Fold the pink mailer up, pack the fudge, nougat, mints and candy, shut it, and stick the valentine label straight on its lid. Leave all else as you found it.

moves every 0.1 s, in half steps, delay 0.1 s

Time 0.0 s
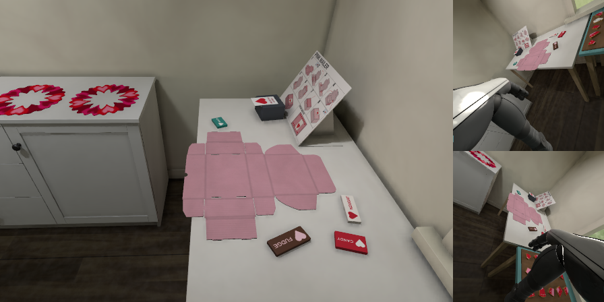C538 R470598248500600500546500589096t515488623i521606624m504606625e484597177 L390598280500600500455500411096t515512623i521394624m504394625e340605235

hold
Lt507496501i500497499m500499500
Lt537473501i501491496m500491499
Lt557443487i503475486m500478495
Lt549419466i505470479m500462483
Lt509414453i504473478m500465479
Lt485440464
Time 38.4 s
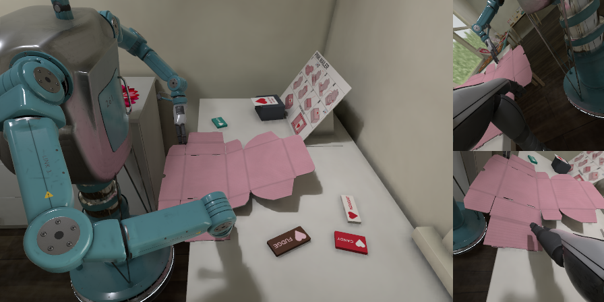C538 R495668361474594479544530585030t555604575i527643597m504653602e437600319 L456676504500600499477501597096t516520618i521386620m504385620e402596565

L502500499500500500500
L500500500
Rm500497503 Lm500500501
hold
Lm500501500
R505498496500500500500 L496496506
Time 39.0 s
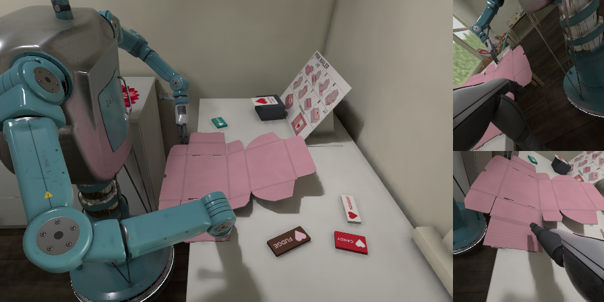C538 R495668361474594479544530585030t555604575i527643597m504653602e437600319 L457676504500600499478501598096t516520618i521386620m504385621e402596565

R516490491503502497500 L488488514
R524488490510504492500 L488470512500502500500
R526498495519504483500m500501499 L496450500
R525510498523504477500m500502498 L509444479501502497500
R526514500526504474500m500502497 L520456459502502488500
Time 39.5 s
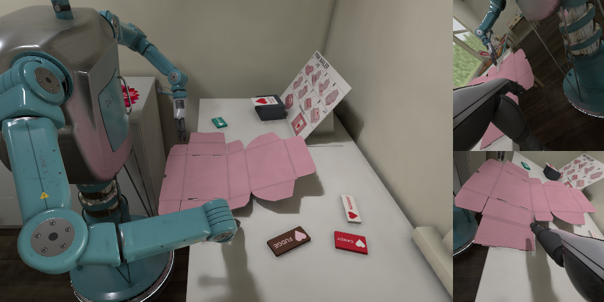C538 R500668360484598491548515586029t555604575i527643597m505652604e434600318 L456667504501600500479500598096t515520618i521386620m504386621e402590568

R529516503526506474500 L532474437502502480500
R534520508527504476500m500501499 L543488417504504472500
R542530513525504477500 L549494406503506466500
R553540519523502477500 L552496402502506464500
R559548523522500480500 L550496403502504464500
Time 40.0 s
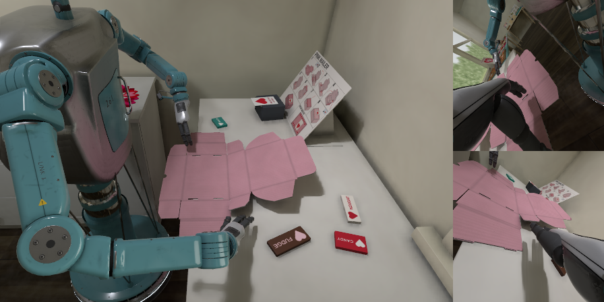C538 R511674363505599515551485584030t555604575i527643597m505654602e433609323 L467663483526597502483502599096t515520618i521386620m504386620e407606559

R564550528520500481500 L552494402502504464500
R558544534515500485500 L550496401502506464500
R547530539511500489500 L550496403504506464500
R539518540 L550496403504504464500
R531510539503502497500 L550496403504504464500
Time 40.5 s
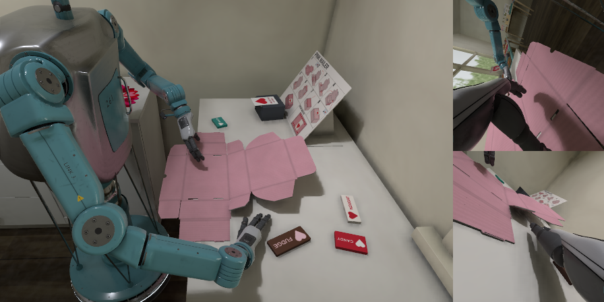C538 R525684372516595528549468581030t555604575i527643597m505653602e444617341 L482662458554584503488504599096t515520618i521386620m504386620e413625538

R528506540 L547500411504506468500e513546412
R525506539502502499500 L540506425502506473500e510534424
R523506540 L528520447500504480500e502522447
R520506542501500497500 L513538473502502488500e495512472
R518502542 L502546490500500496500
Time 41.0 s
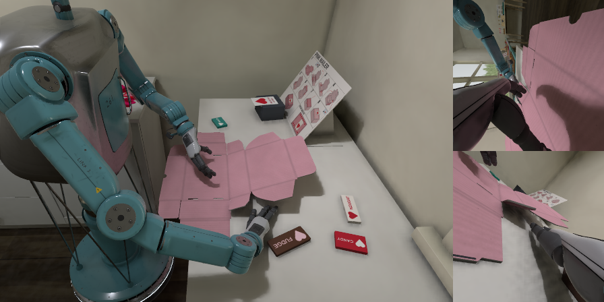C538 R532685383518594529549466580030t555604575i527643597m505653602e451618349 L491665441570571503492504600096t515520618i521386620m504386620e415633521

R513502540 L500542500
R509500531500502500500 L501530502
R502502516
R500500504
R500500500
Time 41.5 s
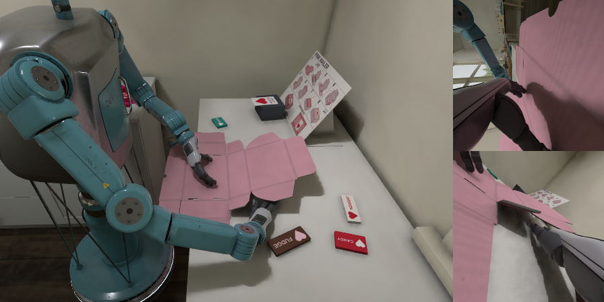C538 R534685389518594529549466580030t555604575i527643597m505654602e452618353 L492671441571571503492504600096t515520618i521386620m504386620e414633521

hold
L500502500
L500506500
L500512500t500500501
L500516500
L501516502
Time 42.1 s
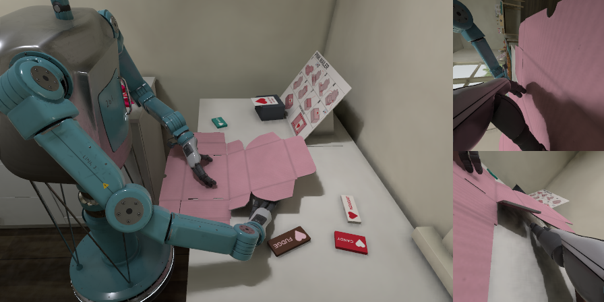C538 R534685389518594529549466580030t555604575i527643597m505654602e452618353 L491672441571570503492504600096t512522618i520386619m504386620e414634520

Lt504498501i502500500
Lt506497501
Lt507497501
Lt508497501i504500500
Lt508497502i504501501
R501500513501498502500 L501516502t509496502
R500498537502494504500 L501518502t509496502
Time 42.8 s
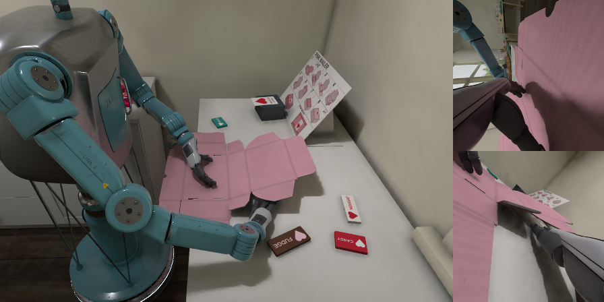C538 R534685390518594529549466580030t555604575i527643597m505654602e453618353 L491672441571570503492504600096t512522618i520386619m504386620e413634520

R496492554502490510500 L502522504t510495502i504501501
R491486556502488516500 Lt511495502
R483476546502486521500 Li505501500
R476470541500482526500e522478500 Lt512495502
R472464531499476524500 Lt513494503i506502501
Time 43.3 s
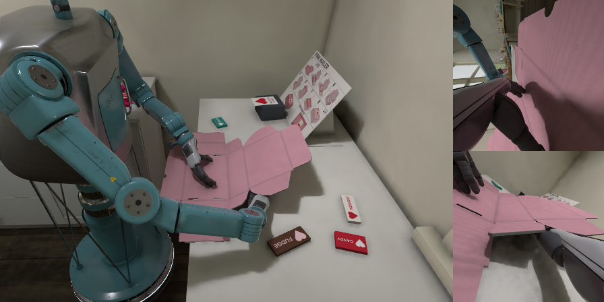C538 R529681403500595532544471585030t555604575i527643597m505654602e457615356 L491672441572570503492504600096t512522617i520385619m504386620e413634520

R468466522497472519500 Lt513494503
R467472514495470509500 Lt514493503
R469476509491468499500
R468480507491472489500 Lt513492503i506502501
R463486505492482480500 Lt512491503
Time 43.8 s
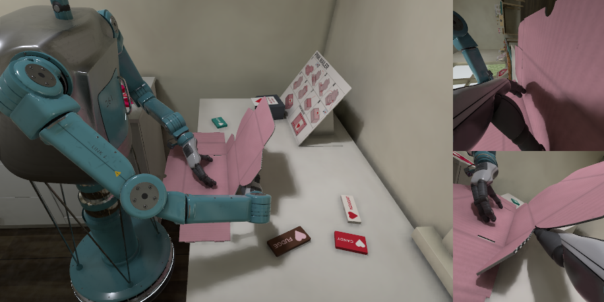C538 R520673406489596525522478595029t554604575i527643597m505654602e459612354 L492672441572570503492504600096t512522617i520386619m504386620e413634520

R456492503493490477500t502500499
R451498503495492478500 Lt511491503
R460502504498494484500 Lt511491503
R475506502t508498500 Lt510490503
Rt509497500 Li507504502
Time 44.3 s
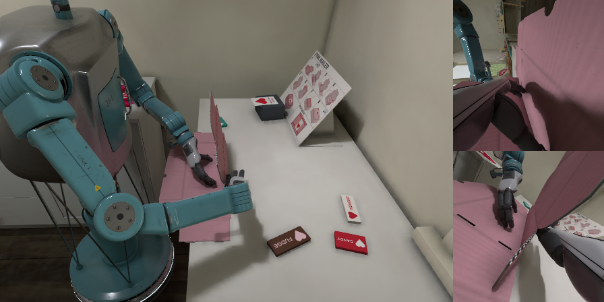C538 R512672407502598521514479597026t545608574i527643597m505654602e449615343 L491671441572570502492505600096t513521618i520385619m504386620e413634520

Rt515495500 L501524502t509490503
R494508502498498496500t517494500 L500522500t509490504i508505503
Rt518493501 Lt508490504
Rt518493501 Li508506503
Rt518492501 Lt508490504
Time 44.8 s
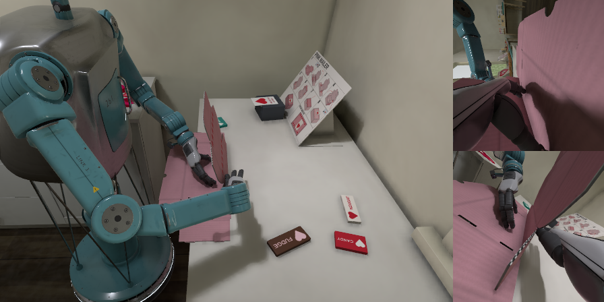C538 R512671407502598521515479596026t548607574i527643597m505654602e448615343 L491671441572570501492506600096t512520618i520386620m504386620e413634520

Rt518492501
hold
R491510499t517492501 Li509505502
R482514499t519492500
R476518499t519492500
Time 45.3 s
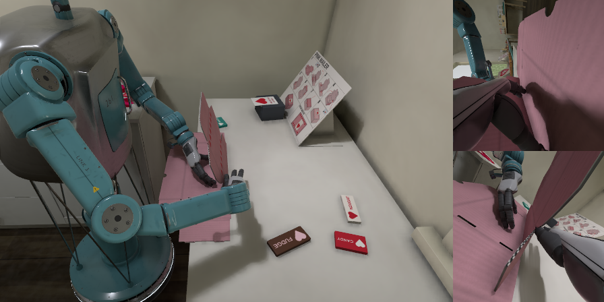C538 R512671407502598522516478596028t549606574i527643597m505654602e448616342 L491671441572570501492507599096t512520618i520386620m504386620e413634520

R471524499 L500524504
R470526500t520491501 L502524504i509505501
R474526500t522489502
Rt524488502 L501526502i510506502
Rt515491501 L502518504i505504502
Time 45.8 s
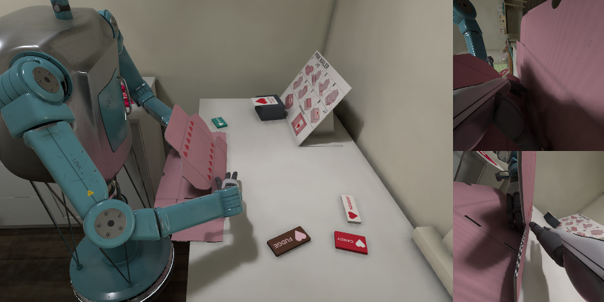C538 R507674407502598521515479597033t562601574i527643597m505654602e445617341 L491671441572570501493506600096t512518619i524387619m504386620e413634520

L502520504t508493503
Rt509494500 L502522504i504504502
Lt508494502i503504502
R484510494499502498500t508495500
R467514488499508498500t506496500e467498468 L503522503t508495502i503504501
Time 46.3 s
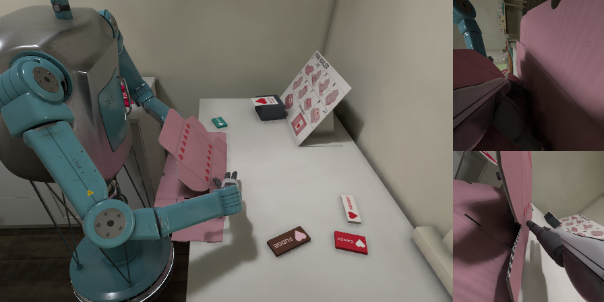C538 R506674407503598521516479596033t564600575i527643597m505654602e444617340 L491671441572570501493506600096t511517619i524387620m504386620e413634521

R466514491499506498500t506497500 Lt508496502i502504501
R481512495t508496500 L503522503i502504502
R512500497 Lt508496502
R545484494t510495501 L504522505t509496502i502503502
R567488485499496503500t507496501 Lt509497502
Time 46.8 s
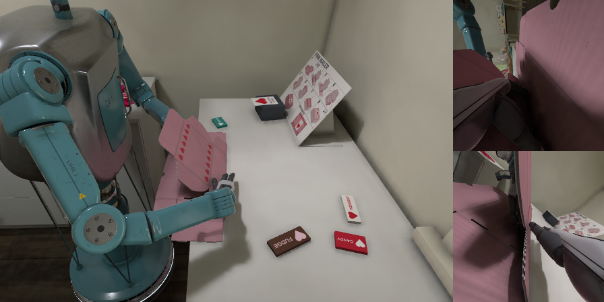C538 R506673405503598521519479596033t563601574i527643597m505654602e443616338 L491672440572570501493506600096t511518619i522387620m504386620e413633520

R574500475500496511500t504498500 L504524505
R563514469502498516500 Lt509498501
R552516463502498516500t499501500
R534516440501504513500t497501500 Li503502501
R520510418500510504500t493503500
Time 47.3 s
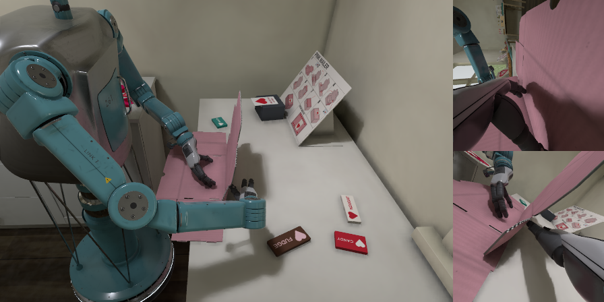C538 R520675396491597523520479596033t564600574i527643597m505654602e457611350 L491672440572570502493505600096t510518619i521387620m504386620e413633520

R511510398500516500500t493503500 L504522505t510498501
R510510394500516500500t494503500 Lt510499501i504503501
R504498407495512498500
R495482426489508494500 Lt510499501
R482464432480502489500e445482415 Lt510499501
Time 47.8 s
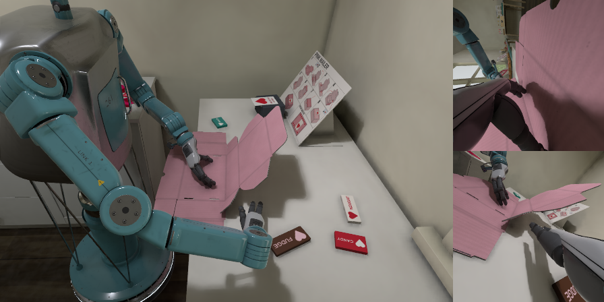C538 R521674372496598521530481593030t556604575i527643597m505654602e453609340 L491672440572570502493505600096t510519619i521387620m504386620e413633520

R471450432474500485500 Li504502501
R475460452480498489500 Lt510500501
R490482480
hold
R503502501 L503524507
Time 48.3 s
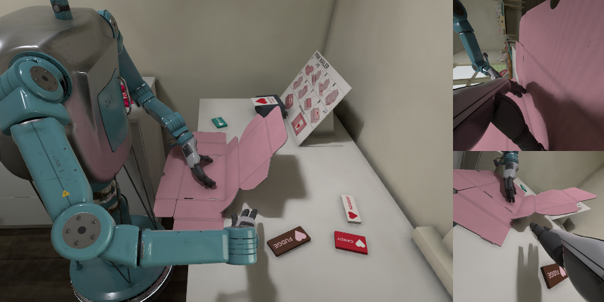C538 R517667362503600508529491595030t556604575i527643597m505654602e444604326 L491672440572570501493505600096t510519619i521387620m504386620e414634520

L503524507t511500501i505501501
Rt502499500
Rt520484506i498497503m500498502
Rt530453522i496492507m500491505
Rt514421536i495489509m500485506 Lt511500500i505501500
Rt474401534i496490507m500482503
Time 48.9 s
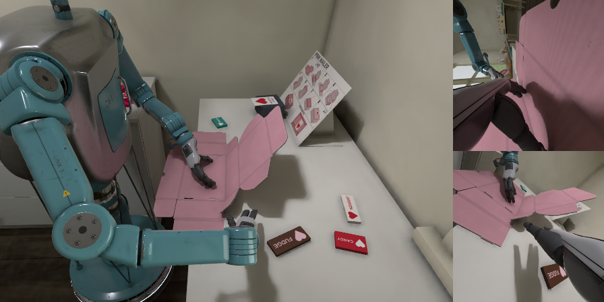C538 R517667362503600508529491595052t581575589i524638602m505647606e444604326 L491672440572570501493505600096t510519619i521387620m504386620e413634520

Rt434405511m500490500 Lt512500500
Rt443441497m500493499
Rt465469488 Li505501501
Rt487489493
Rt497495495
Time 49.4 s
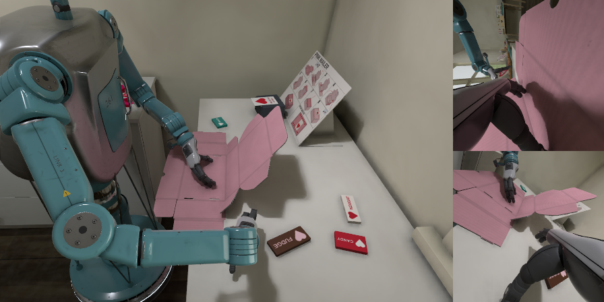C538 R517667362503600508529491595096t518466610i521630607m505630608e444604326 L491672440572570502493505600096t511519618i521386619m504386620e414634520

Rt498498497 Lt512501500
R484494509504502498500t499504504i500494505m499495505 L500512506502502504500t506496503i502505503m500505503
R449478523510504498500t499511509i500488510m499489510 L496488506502506504500t505490506i501510506m500511505
R420466536516506496500t500511509i500487510m500489510 L492472506502506504500i500513505m500511504
R407460543519508494500t500509507i500487509m500488509 L493466503500506504500t502489504i500513504m500511502
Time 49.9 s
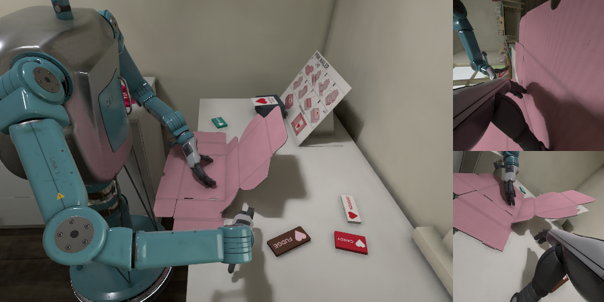C538 R510664365504599512531487594096t515471613i521622614m504623615e434603319 L491670441571571501495504600096t515514622i522392623m504393624e415633523

R407466543521508493500t500506504i500487508m500487508 L496474506498502512500i499504502m500500501
R408474545522508491500t500505502i500488507m500487506 L498486510498500520500t500477504i499512504m500506501
R409482547526508489500t500504502i500487505m500487504e424462464 L498492512498498527500t499502500i500503500m500504500
R408490549530510488500t500505502i500487502m500488501 L498494512499496529500t499501499i500501499m500504500
R411498550531512487500t500508504i500489500m500489500 L500494511499496529500t500506498i501494498
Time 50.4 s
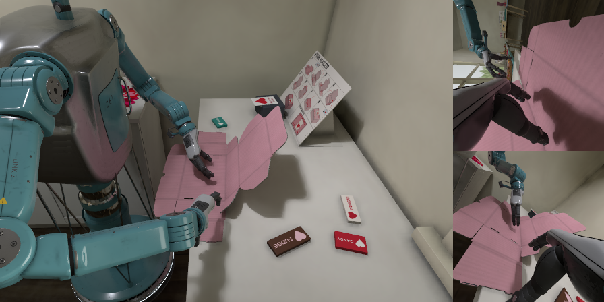C538 R487656377514594531535466587096t515481619i521600626m504603625e414594309 L489665443559581499495504600081t515500626i521407628m504402626e422629526

R409504551531512485500t500508504i500493499m500488500 L501496513499496529500i500494498m500501500
R409506551531512485500t500510503i500491499m500487500 L501496513499496529500i500494498
R408508549531512485500t500511502i500490500m500489500 L499496513500496530500i500495498
R410510549530512483500i500495500m500495500e359560583 L501496513500496530500t500489501i500498500m500503500
R408510549530512483500t500510500i500496500m500497500e363548598 L501494513499496529500t501473501i500509502m500508500
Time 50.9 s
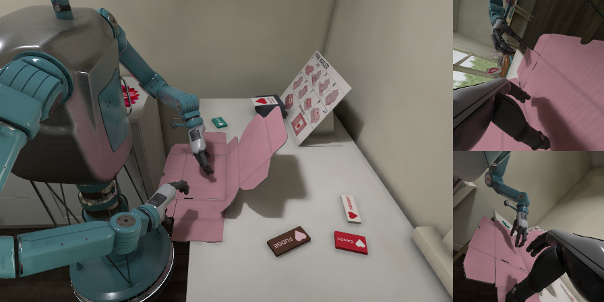C538 R464656391531580552538439570074t515495624i521585625m504584625e382606320 L488665446536593501490503599084t515503625i521405627m504403626e429626527

R408510549530512483500t500512500e374534609 L500496511499494529500t500502499i500496498m500499499
R411512550530512483500t500512500e392524615 L500496511499494529500i500495498
R429526553532510482500t500504500i500496500m500497500e430530612 L503498512497496529500i500494498m500495500
R457548557534506482500t501515499i500489499m500494499 L502500514497496529500
R483562557531502481500t500501500i501500500m500499500 L503506512499496524500
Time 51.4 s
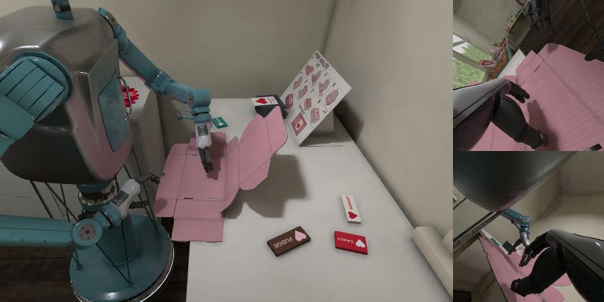C538 R445659404547560565534420549058t515509624i521581625m504582625e360612343 L487664449514599500486502599083t515501624i521403626m504403625e434624526

R501564554527500482500t499500500i500505500m500502500 L500516506501498517500t500501500
R516550550519498488500t499496500 L502522504
R527528545510498494500t500499500 L501526502500500504500
R535510542 L500526500
R539500540 L499526498
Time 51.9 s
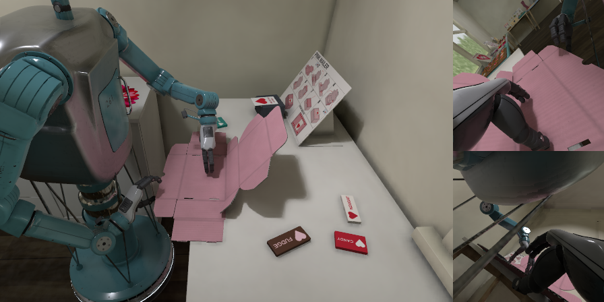C538 R446671419555537575522407530056t515511624i521582625m504582625e370628363 L487669451500600500484500599085t515503624i521403626m504403625e436623524

R530498531 L500522500
R515498515
hold
hold
hold
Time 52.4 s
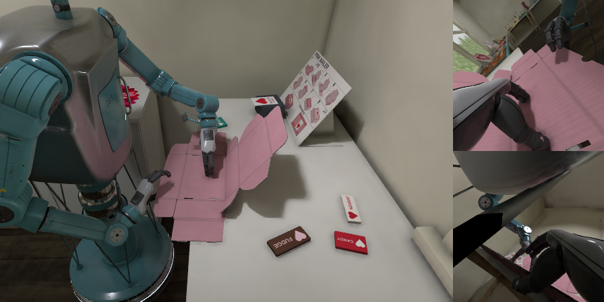C538 R451671424554537575522407530056t515511624i521582625m504582625e372629365 L487670450500600499484501599085t515503624i521403626m504404625e435624524

Lm500498501
Lt500500501
Lm499497501
hold
Lt499500500
R500500500 Lm499496501
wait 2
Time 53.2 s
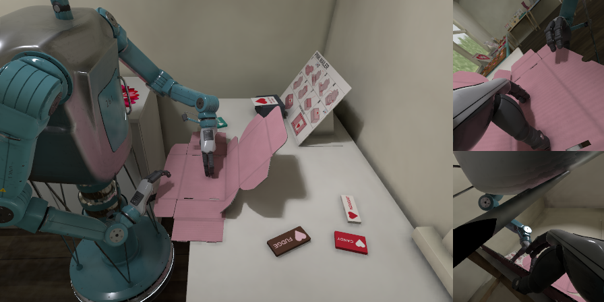C538 R451671424554538575522407530056t515511624i521582625m504582625e372629365 L487670450500600499484501599084t515503625i521403626m504404625e435624524

Lt499501499
L499518503m499495500
hold
L498520505
hold
Lm499494501
L500520504503500501500
Lm499494501
Lt499500500
Lm499493501
R505486502498500501500
